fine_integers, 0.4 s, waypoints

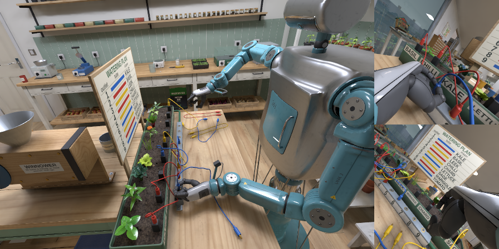R 445 -329 173, 43 14 -89, 85 26 45, 12, tips 18 28 106, 17 66 108, 6 43 74. L 545 119 53, 81 -54 -22, -57 -82 -7, 0, tips 20 -36 106, 18 -58 108, 7 -45 63. Base. Camera 474 597 652, 1 -84 -54, -100 3 -7
44498,-32943,17266,16714,22681,5420,1174,1763,2782,10649,1731,6564,10830,646,4348,7428,54460,11897,5329,21064,-7251,17258,41,2041,-3643,10606,1848,-5834,10796,666,-4534,6289,0,0,0

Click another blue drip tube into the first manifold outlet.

44500,-32939,17259,16714,22681,5418,1172,1762,2764,10650,1710,6565,10822,569,4350,7460,54395,11905,5265,21067,-7234,17248,467,2049,-3335,10635,1834,-6009,10814,668,-4536,6279,2,0,1
